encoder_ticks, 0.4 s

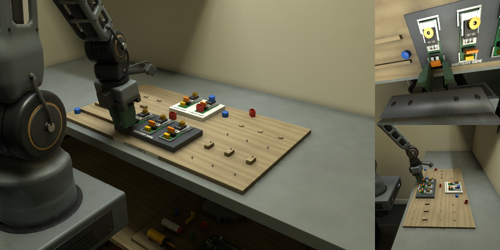R joints -15 1 142 -6 27 23, 354 69 52, 16 -1 -99, -5 -100 0, 24. Torso joints 462. Base. Camera -215 -549 426, 72 54 -43, 59 -81 -2
1878,2064,3668,1979,2358,2309,24,462,0,0,2048

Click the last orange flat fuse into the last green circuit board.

1878,2064,3668,1979,2358,2309,0,462,0,0,2048
